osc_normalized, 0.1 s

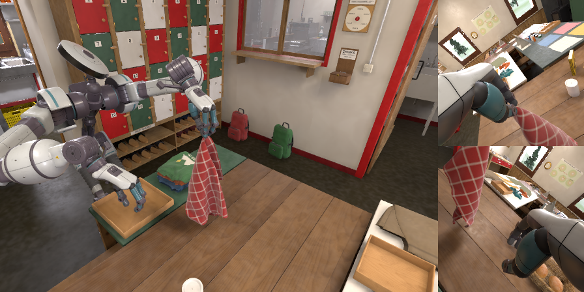R 868 -251 274, 13 5 -99, 93 34 13, 38, tips 22 29 153, 30 87 155, 5 87 154. L 964 32 486, 18 -1 -98, -98 5 -18, 0, tips 21 -48 153, 29 -65 155, 6 -60 154. Base. Camera 1525 -550 902, -56 66 -51, 76 65 2

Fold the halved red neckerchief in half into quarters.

[0.000, 0.000, 0.000, 0.000, 0.000, 0.000, 0.37, 0.000, 0.000, 0.000, 0.000, 0.000, 0.000, 0.000, 0.000, 0.000, 0.000, 0.000, 0.000, 0.000, 0.000, 0.000, 1.00, 0.000, 0.000, 0.000, 0.000, 0.000, 0.000, 0.000, 0.000, 0.000, 0.000, 0.000, 0.000]
